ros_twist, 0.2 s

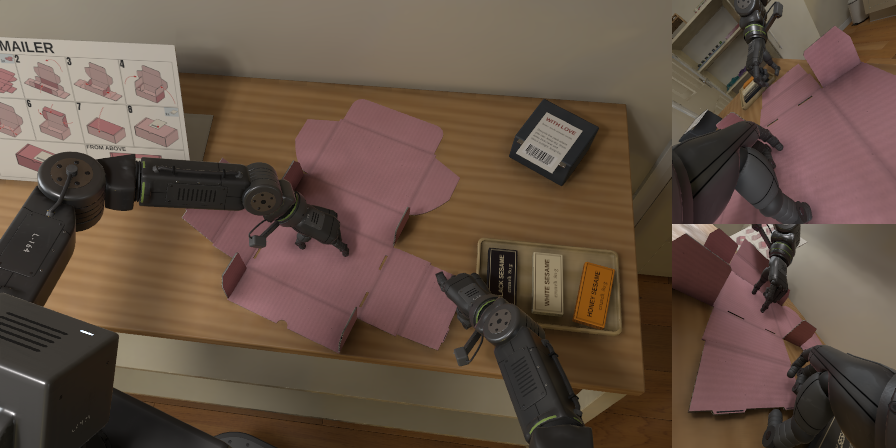R 522 -265 19, 11 14 -98, 60 78 17, 29, tips 13 11 90, 13 68 91, 5 37 63, -8 33 55, -18 32 50. L 531 -10 13, 0 0 -100, -22 98 0, 48, tips 12 2 103, 13 -81 104, 5 -36 62, -8 -33 56, -17 -33 50. Base. Camera 95 -316 1140, 39 24 -89, 42 -91 -6

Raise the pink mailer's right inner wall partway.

right_twist: {linear: {x: 0.004, y: 0.010, z: -0.042}, angular: {x: 0.03, y: -0.03, z: 0.00}}
right_gripper: {position: 0.028}
right_thumb: {thumb_x: 0.000, thumb_y: 0.000, thumb_z: 0.000}
right_index: {index_x: 0.000, index_y: 0.000, index_z: 0.000}
right_middle: {middle_x: 0.000, middle_y: 0.000, middle_z: 0.000}
right_ring: {ring_x: 0.000, ring_y: 0.000, ring_z: 0.000}
right_little: {little_x: 0.000, little_y: 0.000, little_z: 0.000}
left_twist: {linear: {x: 0.000, y: 0.000, z: 0.000}, angular: {x: 0.00, y: 0.00, z: 0.00}}
left_gripper: {position: 0.048}
left_thumb: {thumb_x: 0.000, thumb_y: 0.000, thumb_z: 0.000}
left_index: {index_x: 0.000, index_y: 0.000, index_z: 0.000}
left_middle: {middle_x: 0.000, middle_y: 0.000, middle_z: 0.000}
left_ring: {ring_x: 0.000, ring_y: 0.000, ring_z: 0.000}
left_little: {little_x: 0.000, little_y: 0.000, little_z: 0.000}
cmd_vel: {linear: {x: 0.000, y: 0.000}, angular: {z: 0.00}}
